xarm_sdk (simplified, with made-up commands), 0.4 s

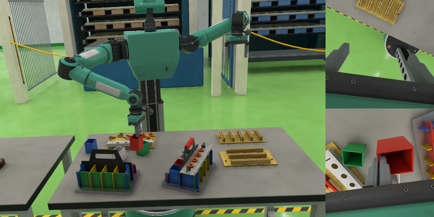R 525 -193 165, 0 1 -100, 83 -55 -1, 2. L 377 439 500, 0 0 -100, 0 -100 0, 110. Base. Camera 1919 -369 815, -92 21 -34, 24 97 -5
right.set_servo_cartesian([525.2, -193.4, 164.7, -179.6, -0.4, 56.6])
right.set_gripper_position(15)
left.set_servo_cartesian([377.2, 438.6, 500.2, 179.9, 0.1, 0.0])
left.set_gripper_position(850)
base.move(0.0, 0.0, 0.0)

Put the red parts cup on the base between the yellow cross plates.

right.set_servo_cartesian([559.7, -287.1, 161.4, -179.9, -0.6, 62.3])
right.set_gripper_position(0)
left.set_servo_cartesian([377.0, 437.9, 500.5, 179.9, 0.1, 0.0])
